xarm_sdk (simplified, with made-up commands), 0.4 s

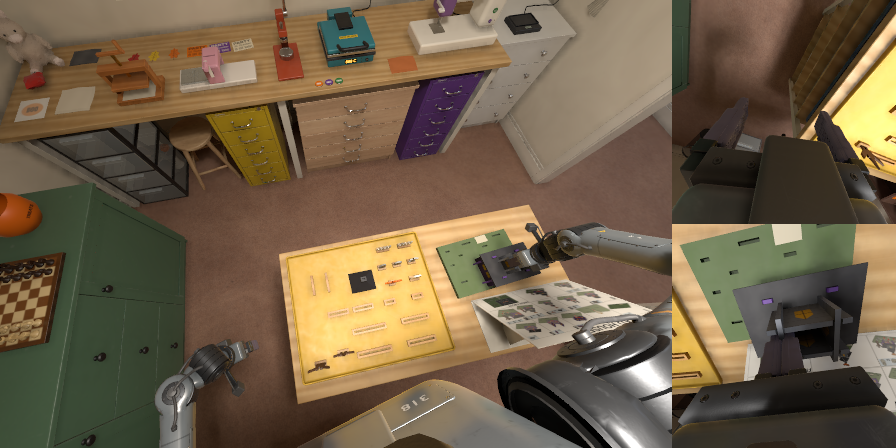R 141 -687 169, 0 0 -100, -12 -99 0, 5. L 241 300 158, 0 0 -100, 7 -100 0, 93. Base. Head -23 69. Camera 211 -22 1051, 33 -14 -93, -39 -92 0
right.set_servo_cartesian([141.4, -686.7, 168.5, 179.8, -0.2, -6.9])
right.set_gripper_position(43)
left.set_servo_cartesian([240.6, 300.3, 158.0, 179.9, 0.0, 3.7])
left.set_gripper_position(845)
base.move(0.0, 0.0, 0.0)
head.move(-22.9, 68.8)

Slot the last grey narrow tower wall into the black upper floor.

right.set_gripper_position(161)
left.set_servo_cartesian([240.6, 300.2, 158.0, 179.9, 0.0, 3.7])
base.move(0.0, -0.2, 0.0)
